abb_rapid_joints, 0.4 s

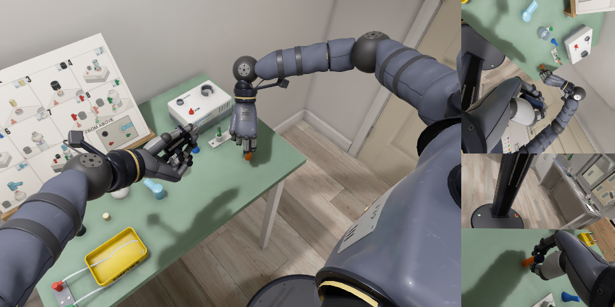R joints 71 39 -90 77 -65 80 80, 487 -174 65, -1 -1 -100, -66 75 0, 13, tips 16 31 125, 24 58 125, 6 58 125, -10 43 56, -22 42 51. L joints 110 50 -125 109 165 -35 96, 479 40 304, -2 -99 12, 3 12 99, 12, tips 15 -32 124, 24 -60 125, 6 -58 125, -10 -43 56, -22 -42 51. Torso joints 730. Base. Camera 136 288 786, 41 -45 -80, -73 -68 1
T_ROB_R: MoveAbsJ [70.9,38.8,-89.6,76.8,-64.6,80.0,80.0], vmax, fine, tool0;
T_ROB_R: g_MoveTo 12.6;
T_ROB_R: Set_thumb [15.6,30.7,124.6];
T_ROB_R: Set_index [23.9,58.3,125.3];
T_ROB_R: Set_middle [6.0,58.1,125.1];
T_ROB_R: Set_ring [-10.1,43.0,56.1];
T_ROB_R: Set_little [-22.0,41.8,50.7];
T_ROB_L: MoveAbsJ [110.3,50.2,-124.7,109.2,165.0,-35.1,95.9], vmax, fine, tool0;
T_ROB_L: g_MoveTo 12.0;
T_ROB_L: Set_thumb [15.2,-32.0,124.4];
T_ROB_L: Set_index [23.6,-59.9,125.4];
T_ROB_L: Set_middle [6.4,-58.0,124.8];
T_ROB_L: Set_ring [-10.4,-43.4,55.6];
T_ROB_L: Set_little [-22.0,-41.7,51.0];
Set_torso [729.9];
Set_base [0.0,0.0,0.0];

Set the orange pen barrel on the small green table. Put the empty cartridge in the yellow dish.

T_ROB_R: MoveAbsJ [71.4,39.1,-89.4,77.4,-64.4,80.4,80.6], vmax, fine, tool0;
T_ROB_R: g_MoveTo 19.3;
T_ROB_R: Set_thumb [15.5,26.6,124.8];
T_ROB_R: Set_index [23.8,62.1,125.3];
T_ROB_R: Set_middle [6.0,61.8,125.3];
T_ROB_R: Set_ring [-10.6,42.6,55.8];
T_ROB_R: Set_little [-21.4,41.4,51.0];
T_ROB_L: g_MoveTo 0.1;
T_ROB_L: Set_thumb [15.0,-46.7,119.6];
T_ROB_L: Set_index [21.8,-52.0,122.4];
T_ROB_L: Set_middle [6.1,-48.6,120.6];
T_ROB_L: Set_ring [-10.6,-43.7,55.3];
T_ROB_L: Set_little [-21.5,-41.5,51.2];
